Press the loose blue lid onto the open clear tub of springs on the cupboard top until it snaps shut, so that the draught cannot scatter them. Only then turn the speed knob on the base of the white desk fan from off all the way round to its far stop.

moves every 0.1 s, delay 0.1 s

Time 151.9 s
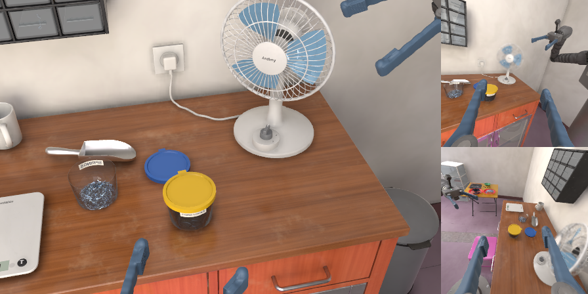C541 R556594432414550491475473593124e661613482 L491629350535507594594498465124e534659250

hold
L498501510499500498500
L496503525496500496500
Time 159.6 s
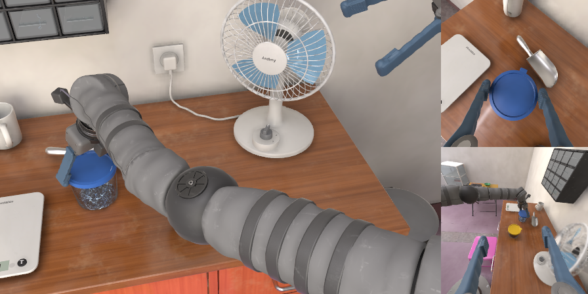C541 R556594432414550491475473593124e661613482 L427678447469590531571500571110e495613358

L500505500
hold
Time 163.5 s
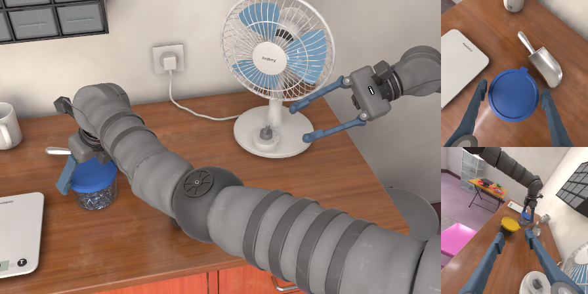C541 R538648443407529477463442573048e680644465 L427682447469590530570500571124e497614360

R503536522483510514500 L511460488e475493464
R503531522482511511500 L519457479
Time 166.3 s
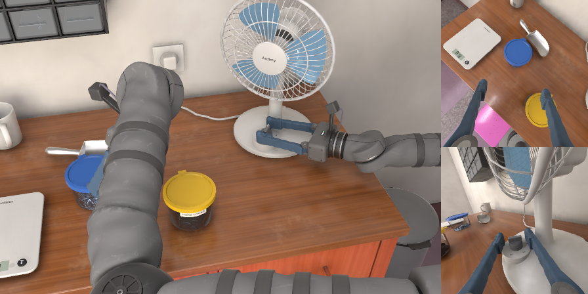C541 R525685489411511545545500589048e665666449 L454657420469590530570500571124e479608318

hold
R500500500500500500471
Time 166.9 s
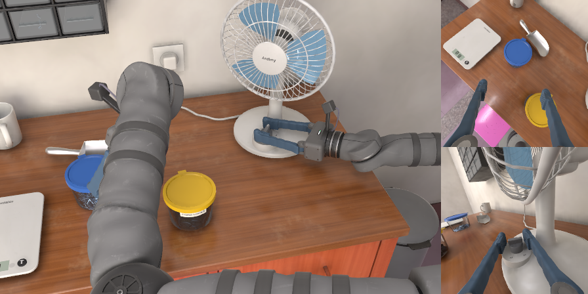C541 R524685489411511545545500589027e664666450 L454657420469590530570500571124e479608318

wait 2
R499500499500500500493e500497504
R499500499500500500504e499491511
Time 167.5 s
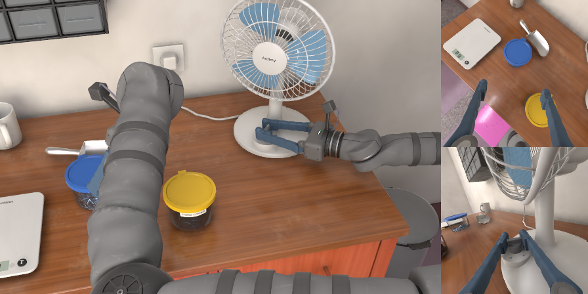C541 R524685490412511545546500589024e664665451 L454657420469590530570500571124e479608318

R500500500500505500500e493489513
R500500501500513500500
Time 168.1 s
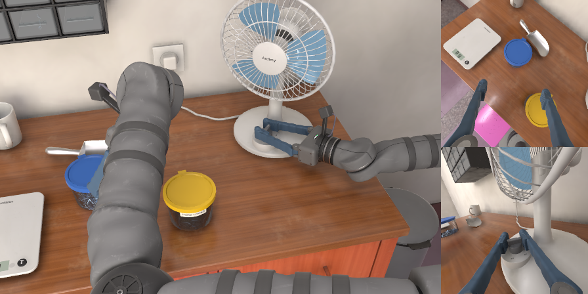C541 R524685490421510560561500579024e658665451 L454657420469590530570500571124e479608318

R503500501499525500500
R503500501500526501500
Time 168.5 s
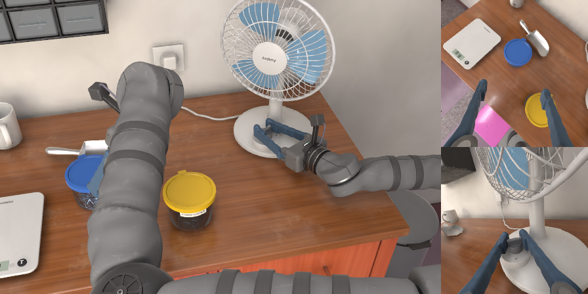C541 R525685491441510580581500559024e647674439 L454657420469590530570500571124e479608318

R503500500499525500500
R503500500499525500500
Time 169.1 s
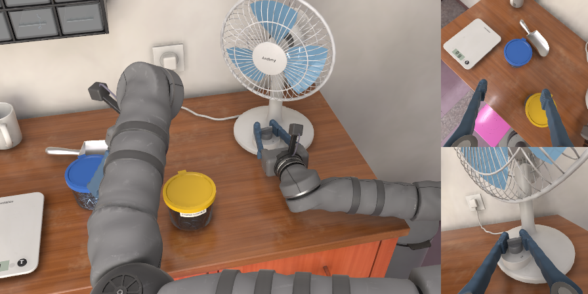C541 R527685492480510597598500520024e623677419 L454657420469590530570500571124e479608318

R501500498499515501500
hold
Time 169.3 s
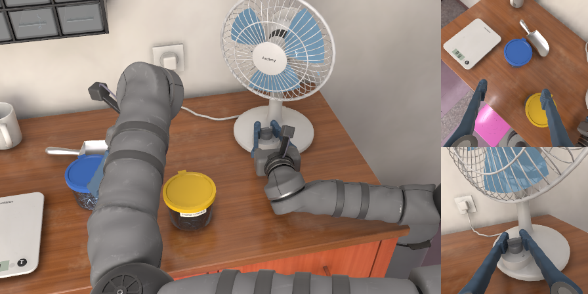C541 R528685492493510599600500507024e615675416 L454657420469590530570500571124e479608318

hold
R499500498500501500500
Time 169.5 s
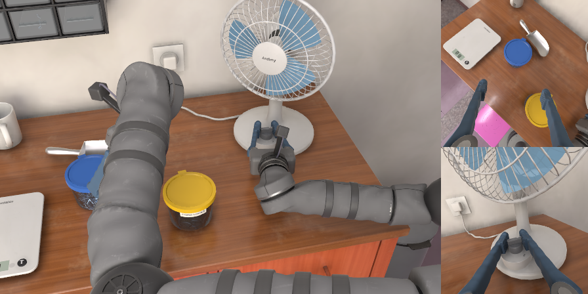C541 R528685492499510599600500501024e611673414 L454657420469590530570500571124e479608318

hold
hold
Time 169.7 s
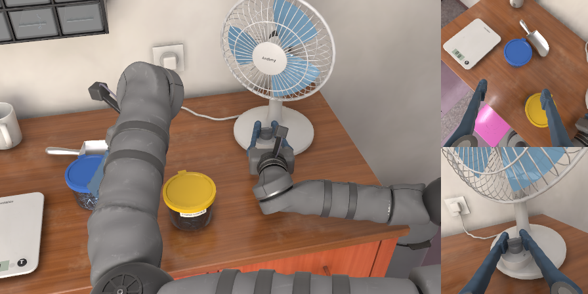C541 R528685492500510599600500500024e610672414 L454657420469590530570500571124e479608318

hold
R500500500
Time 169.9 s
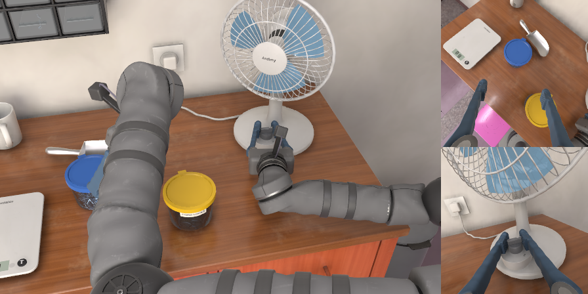C541 R528685492500510599600500500024e610672414 L454657420469590530570500571124e479608318

hold
hold
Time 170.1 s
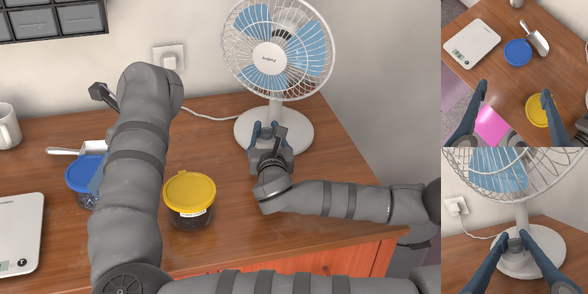C541 R528685492500510599600500500024e610672414 L454657420469590530570500571124e479608318

hold
hold
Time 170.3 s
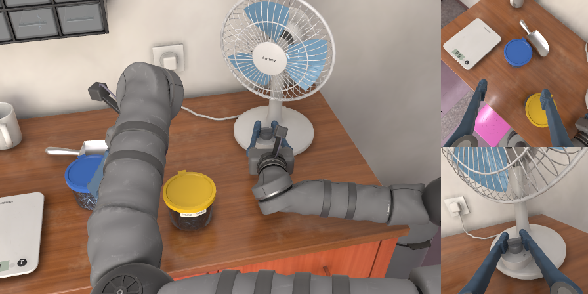C541 R528685492500510599600500500024e610672414 L454657420469590530570500571124e479608318

R500500500500500500515 L500500500
hold
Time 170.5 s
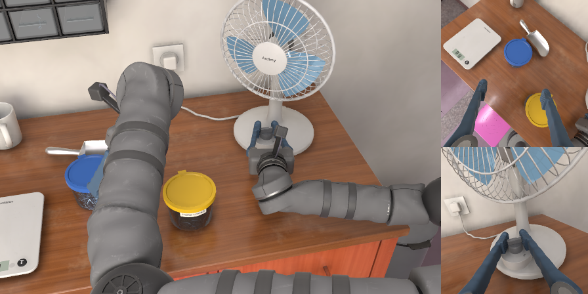C541 R528685492500510599600500500024e610672414 L454657420469590530570500571124e479608318

hold
hold
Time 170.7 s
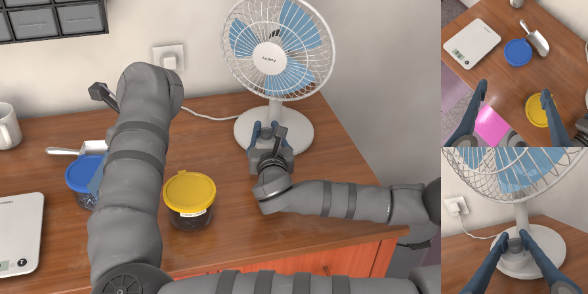C541 R528685492500510599600500500026e610672414 L454657420469590530570500571124e479608318

hold
hold
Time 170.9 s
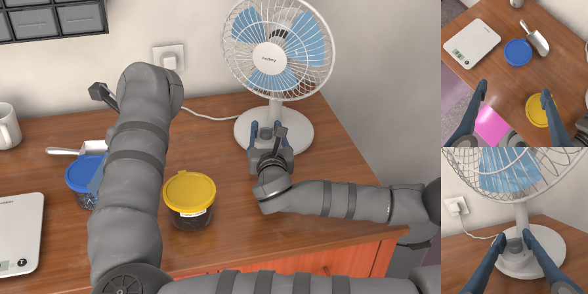C541 R528685492500510599600500500039e610672414 L454657420469590530570500571124e479608318

R499500500500497500500
R498500499500490501500
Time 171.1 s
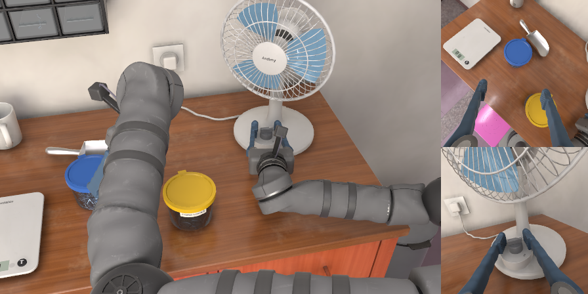C541 R528685492500510599600500500039e610672414 L454657420469590530570500571124e479608318

R497500499500483501500
R497500499500478500500
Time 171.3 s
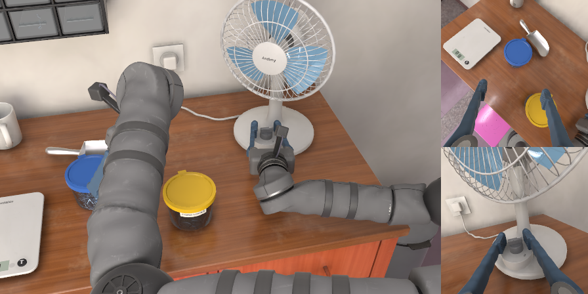C541 R527685492497510599600500503039e612673415 L454657420469590530570500571124e479608318

R496499499500476500500
R496500498500476500500
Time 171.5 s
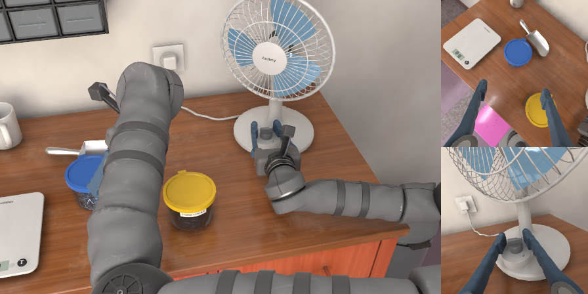C541 R527685492486510598599501514039e619676419 L454657420469590530570500571124e479608318

R496500498500476500500
R497501498500476500500
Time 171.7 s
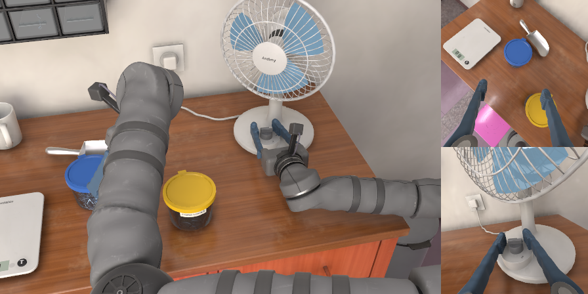C541 R526685492473511596596500527039e627677423 L454657420469590530570500571124e479608318

R497500498500476500500
R497500498500476500500
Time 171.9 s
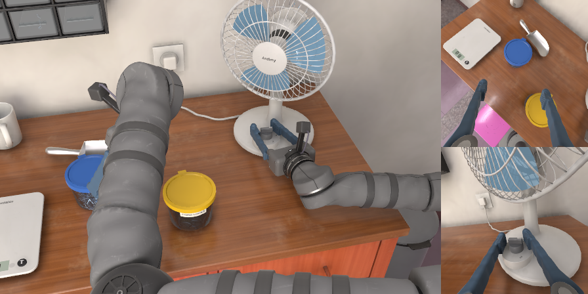C541 R526685492461511591592500540039e635677429 L454657420469590530570500571124e479608318

R497500498500476500500
R497500498500476500500
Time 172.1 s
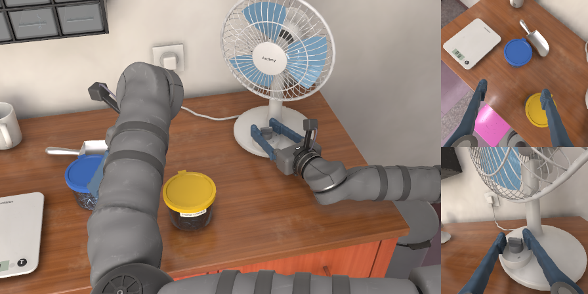C541 R525685491449511585586500551039e642675435 L454657420469590530570500571124e479608318

R498500498500476500500
R498500498500476500500
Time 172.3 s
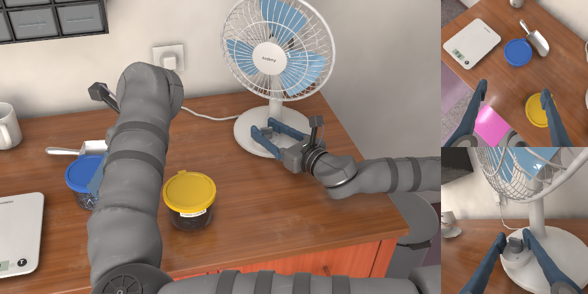C541 R525685491438511578578500562039e648672441 L454657420469590530570500571124e479608318

R498500498500476500500
R498500497500476500500
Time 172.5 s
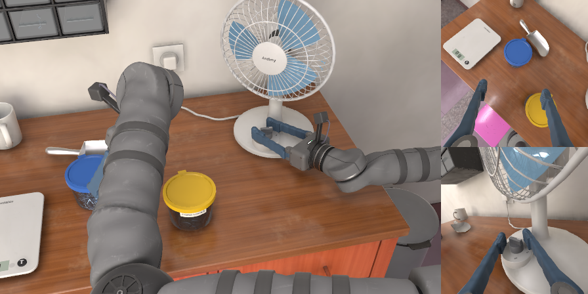C541 R524685490428510569569500572039e654669447 L454657420469590530570500571124e479608318

R499500497500477500500
R499500498500479500500
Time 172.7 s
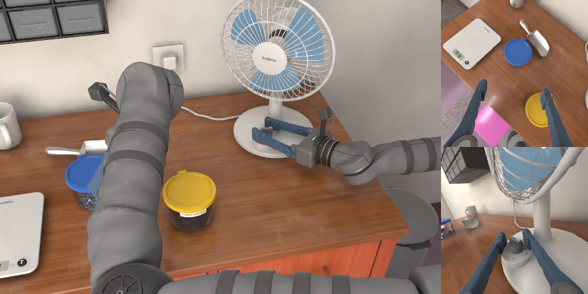C541 R524685490420510559559500580039e659664452 L454657420469590530570500571124e479608318

R500501498500483500500
hold
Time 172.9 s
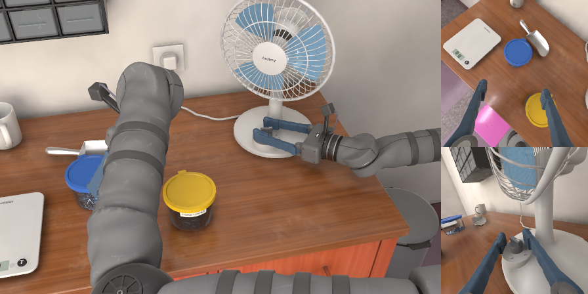C541 R524685490413510549549500587039e662660456 L454657420469590530570500571124e479608318

hold
hold
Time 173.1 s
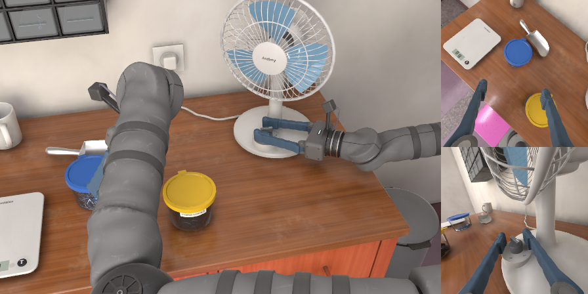C541 R524685489410510542542500591039e664659458 L454657420469590530570500571124e479608318

R499500500500499500480
hold
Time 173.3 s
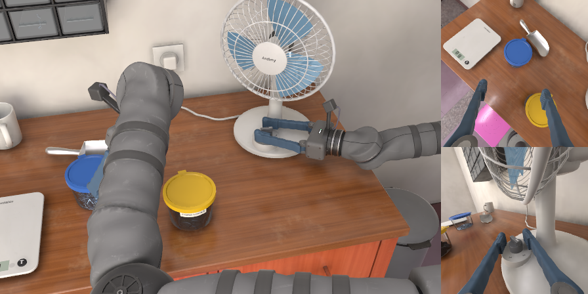C541 R524685489409510541541500591039e664658458 L454657420469590530570500571124e479608318

hold
hold
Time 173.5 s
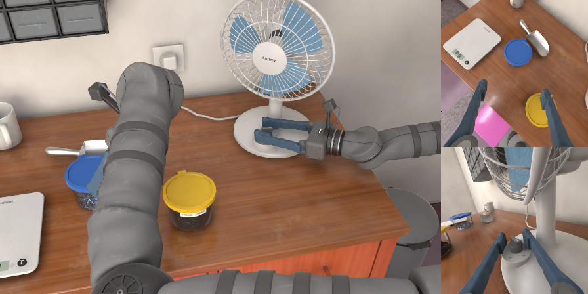C541 R524685489409510540541500591032e664658458 L454657420469590530570500571124e479608318

hold
hold
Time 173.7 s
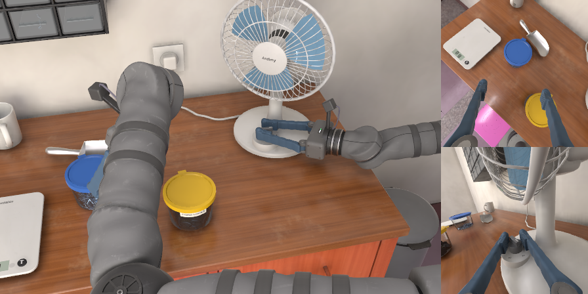C541 R524685490409510540541500591024e664658458 L454657420469590530570500571124e479608318

R500499500500504500494
R500499501500511500500
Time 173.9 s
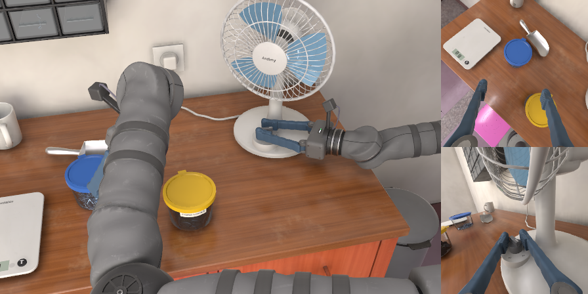C541 R524685490409510540541500591024e664658458 L454657420469590530570500571124e479608318

R501499501500518500500e485514488
R501499502500522500500
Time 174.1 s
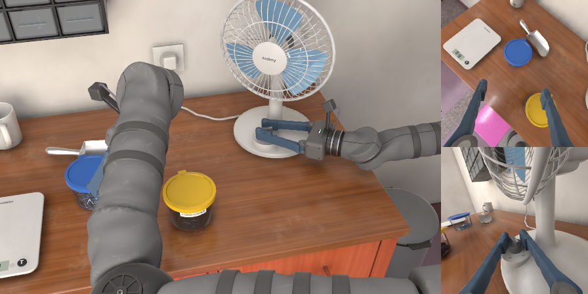C541 R524685490411510544544500590023e663659457 L454657420469590530570500571124e479608318

R501499502500524500500
R502499502500524500500
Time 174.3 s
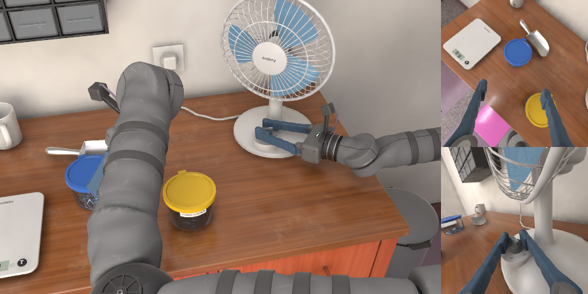C541 R524685490417510554555500584023e660662455 L454657420469590530570500571124e479608318

R502499502500525500500
R502499501500525500500
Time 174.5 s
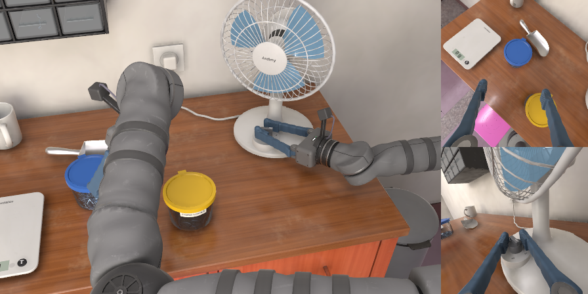C541 R525685491425510565565500576023e656666450 L454657420469590530570500571124e479608318

R502499501500525500500
R502499501500525500500
